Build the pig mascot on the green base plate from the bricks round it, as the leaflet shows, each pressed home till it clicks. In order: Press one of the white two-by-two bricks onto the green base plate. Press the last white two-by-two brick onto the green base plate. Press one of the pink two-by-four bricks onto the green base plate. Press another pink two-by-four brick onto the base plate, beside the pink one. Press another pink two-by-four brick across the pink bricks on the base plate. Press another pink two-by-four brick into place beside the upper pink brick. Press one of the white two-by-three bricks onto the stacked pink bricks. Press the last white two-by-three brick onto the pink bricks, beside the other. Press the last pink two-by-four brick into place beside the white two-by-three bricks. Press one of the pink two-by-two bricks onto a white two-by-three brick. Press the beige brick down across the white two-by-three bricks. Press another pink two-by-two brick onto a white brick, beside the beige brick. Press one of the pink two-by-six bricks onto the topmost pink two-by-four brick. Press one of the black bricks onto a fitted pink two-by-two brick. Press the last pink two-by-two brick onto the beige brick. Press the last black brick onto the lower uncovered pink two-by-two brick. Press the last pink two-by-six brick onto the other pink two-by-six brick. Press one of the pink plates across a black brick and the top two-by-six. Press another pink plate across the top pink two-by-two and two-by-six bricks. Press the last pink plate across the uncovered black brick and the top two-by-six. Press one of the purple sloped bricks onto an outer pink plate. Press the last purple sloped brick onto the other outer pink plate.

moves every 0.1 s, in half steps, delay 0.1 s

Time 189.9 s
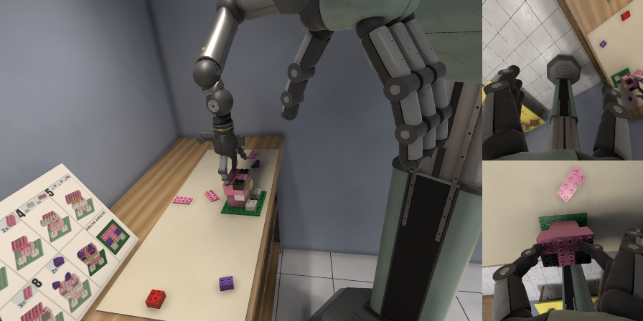C527 R476605438500600502524498597058t500458644i523598633m500534645r477596635e490491496 L521523318500600500437500578126t500576645i523426647m500426647r477426647e585432284

R504500508t500496501i500504497m500517502r500504497
R504498508m500518501r500504496
R506496508m500518500r500504496
R504490508
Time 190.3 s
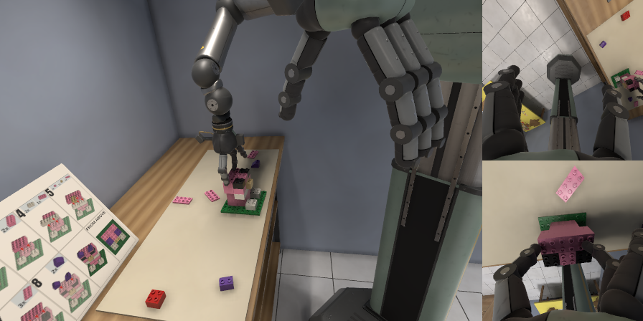C527 R476604438501600502525498597070t500454646i523602629m500542647r477599632e490491497 L521523319500600500437500578126t500576645i523426647m500426647r477426647e585432284

R504482502t500504499i500499501m500491499r500501499
R504480500t500506499i500496503m500482499r500498502
R504484498t500506499i500495504m500481498r500496503
R502490498t500499500i500501499m500502500r500501499
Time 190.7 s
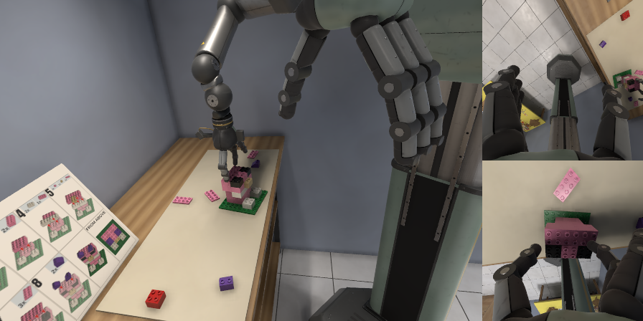C527 R477602440501600503525497597070t500456645i523602630m500544647r477601630e491490498 L521523319500600500437500578126t500576645i523426647m500426647r477426647e585431284

Rt500499500m500501500
Rt500498500m500506500
Rt500498500
Rm500503500
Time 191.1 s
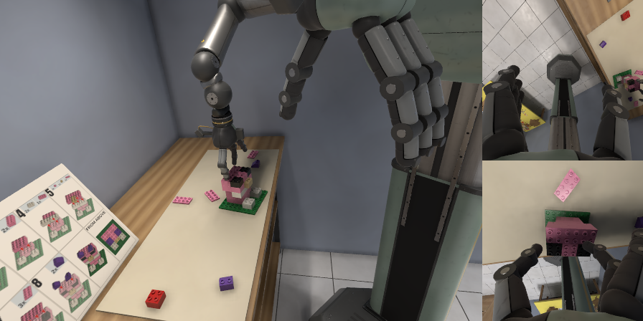C527 R476601439501600503525497597065t500457645i523602630m500540646r477602630e491490498 L521523319500600500437500578126t500576645i523426647m500426647r477426647e585431284

Rt500494501m500506501
Rt500484503m500516503
Rt500475501m500525501
Rt500473499m500526499
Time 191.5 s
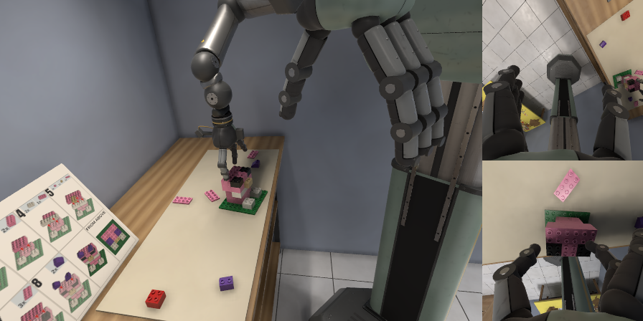C527 R476601439501600503525497597079t500451646i523602629m500548648r477602629e491490498 L521523319500600500437500578126t500576645i523426647m500426647r477426647e585431284

hold
Rt500489498
hold
hold
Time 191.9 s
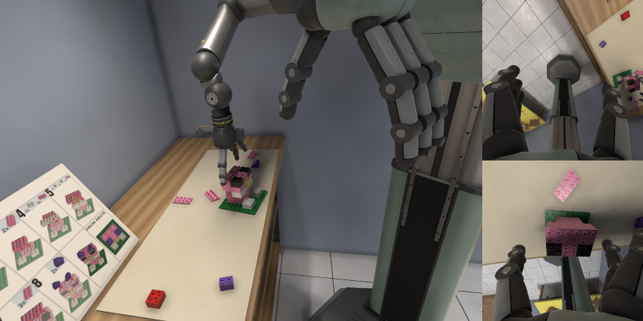C527 R476601439501600503525497597126t500426646i523602629m500573647r477602629e491490498 L521523319500600500437500578126t500576645i523426647m500426647r477426647e585432284

R486500502t500501500m500499500
R466504505t500505500m500495500
R446508508498500500500t500508500m500492500
R428512510t500510499m500490499
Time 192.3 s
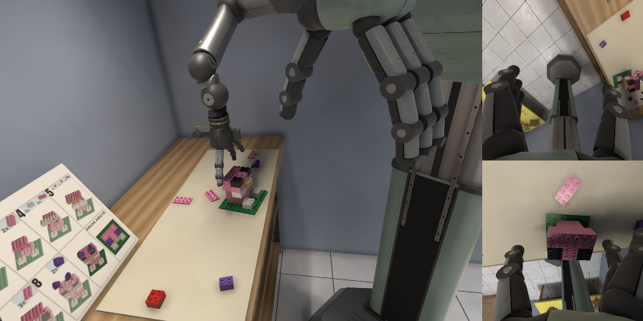C527 R473601440501600503525497597126t500426646i523602629m500572647r477602629e491490498 L521523319500600500437500578126t500576645i523426647m500426647r477426647e585432284

R414516513498502502500t500510499m500490499
R406520513t500509499m500490499
R406524515t500507500m500490500
R408530515500502502500t500506500m500489500e463514457
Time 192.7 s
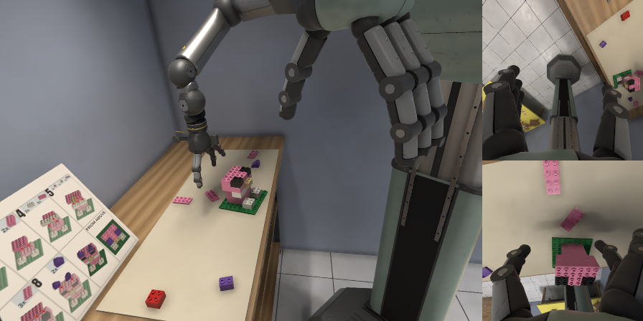C527 R454605443501600501526498597103t500438645i523602629m500559646r477602629e487492494 L521523319500600500437500578126t500576645i523426647m500426647r477426647e585432284

R414538513498502502500t500506500m500488500
R420542511t500507500m500488496
R444550510t500508499m500488491
R464548507500502502500t500509499m500489487
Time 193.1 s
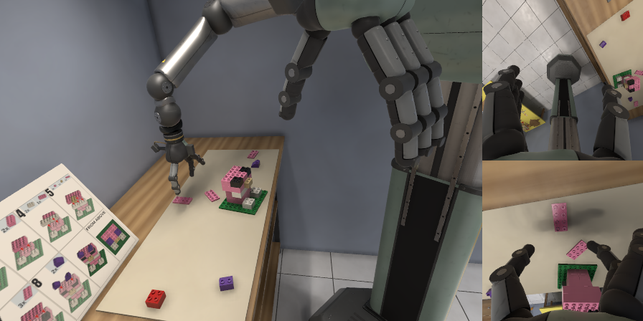C527 R434614446501600500526499596083t500445645i523602629m500545646r477602629e479496484 L521523319500600500437500578126t500576645i523426647m500426647r477426647e585431284

R484536505t500509499m500490488
R498522502t500509495m500490492
R504510500t500509492m500490496
R504500500t500510489m500491499
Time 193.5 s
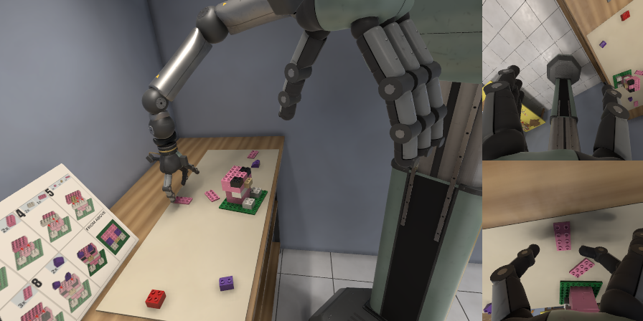C527 R429623447500600500527500596059t500454644i523602629m500531632r477602629e476501478 L521523319500600500437500578126t500576645i523426647m500426647r477426647e585431284

Rt500510488m500495500
Rt500510491m500496500
Rt500508495m500498500
Rt500507498
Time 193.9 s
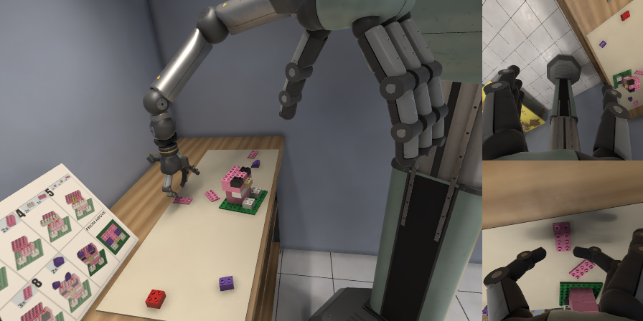C527 R429623447500600500527500596038t500467631i523602629m500523631r477602629e476501478 L521523319500600500437500578126t500576645i523426647m500426647r477426647e585431284

Rt500506500
hold
Rt500506499i500498502m500495498r500498502
Rt500502500i500501500m500500501r500501500
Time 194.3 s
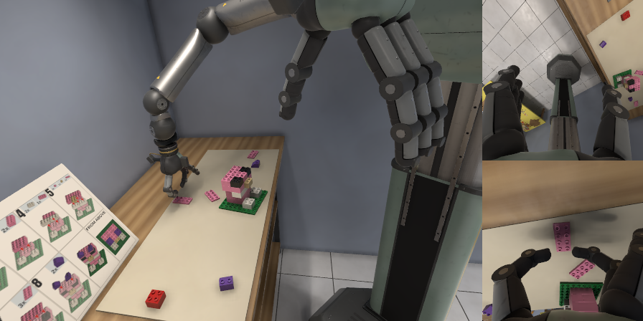C527 R429623447500600500527500596030t500474629i523602629m500522631r477602629e476501478 L521523319500600500437500578126t500576645i523426647m500426647r477426647e585431284

R502500500i500499500m500497499r500500501
R502510500t500500501i500501499m500502501r500501499
R504520500
R504526500
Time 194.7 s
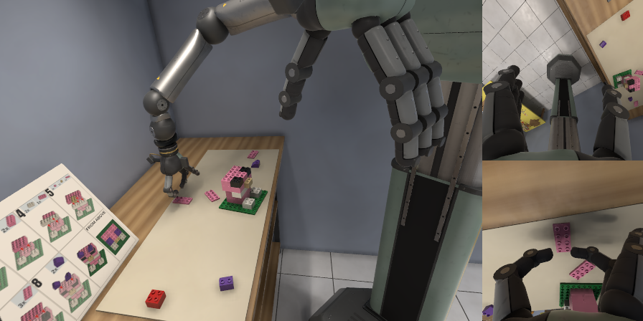C527 R429624447500600500527500596025t500476629i523600631m500519630r477602630e475501477 L521523319500600500437500578126t500576645i523426647m500426647r477426647e585431284

R504528500
R502526500i500503497m500501500
R502522500
R504512500
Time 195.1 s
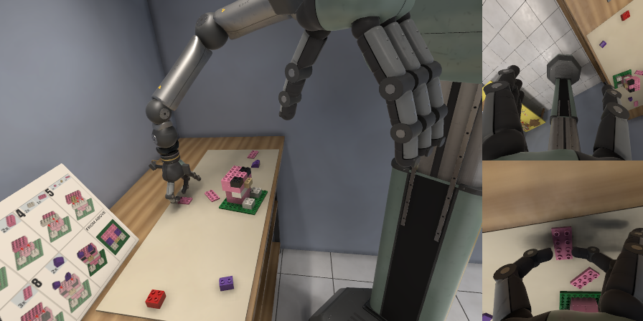C527 R429631447500600500527500596027t500476629i523601631m500521631r477603629e475505474 L521523319500600500437500578126t500576645i523426647m500426647r477426647e585431284

R504506500
hold
hold
hold
